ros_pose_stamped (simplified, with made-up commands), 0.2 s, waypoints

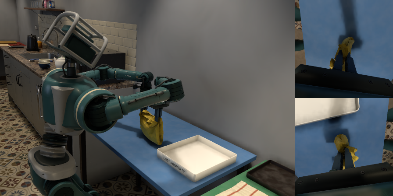R 478 -82 959, -3 1 -100, -100 -3 3, 7. L 478 51 957, -4 1 -100, 100 -4 -4, 8. Base. Camera -388 -1090 1507, 58 75 -31, 80 -60 5
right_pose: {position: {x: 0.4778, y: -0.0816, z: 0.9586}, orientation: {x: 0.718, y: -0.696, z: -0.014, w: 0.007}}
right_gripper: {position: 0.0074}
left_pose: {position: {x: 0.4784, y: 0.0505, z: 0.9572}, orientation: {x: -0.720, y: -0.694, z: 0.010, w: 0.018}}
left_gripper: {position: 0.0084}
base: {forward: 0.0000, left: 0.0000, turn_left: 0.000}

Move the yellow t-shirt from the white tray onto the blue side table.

right_pose: {position: {x: 0.5062, y: -0.0803, z: 0.9495}, orientation: {x: 0.712, y: -0.702, z: -0.022, w: 0.018}}
right_gripper: {position: 0.0072}
left_pose: {position: {x: 0.5068, y: 0.0518, z: 0.9481}, orientation: {x: -0.716, y: -0.697, z: 0.021, w: 0.025}}
left_gripper: {position: 0.0067}
base: {forward: 0.0000, left: -0.0001, turn_left: 0.000}
